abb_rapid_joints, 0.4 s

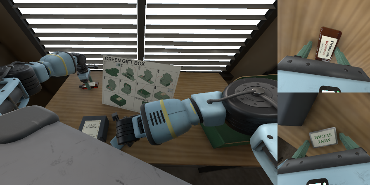R joints 115 -14 -117 103 71 -53 55, 292 161 18, 9 25 -96, 94 -33 0, 101. L joints 99 56 -91 49 92 -74 -66, 549 580 17, 0 1 -100, -85 -52 0, 74. Torso joints 431. Base. Head 22 48. Camera 174 29 539, 62 25 -74, 37 -93 0
T_ROB_R: MoveAbsJ [115.5,-13.7,-116.9,103.2,70.7,-53.2,54.7], vmax, fine, tool0;
T_ROB_R: g_MoveTo 101.0;
T_ROB_L: MoveAbsJ [98.8,56.0,-91.3,49.0,92.3,-74.0,-65.9], vmax, fine, tool0;
T_ROB_L: g_MoveTo 74.1;
Set_torso [430.7];
Set_base [0.0,0.0,0.0];
Set_head [22.0,48.1];

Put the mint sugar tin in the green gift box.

T_ROB_R: g_MoveTo 93.4;
T_ROB_L: MoveAbsJ [98.8,55.8,-91.3,48.7,92.3,-74.1,-66.0], vmax, fine, tool0;
T_ROB_L: g_MoveTo 66.1;
Set_base [-0.1,-0.2,0.0];
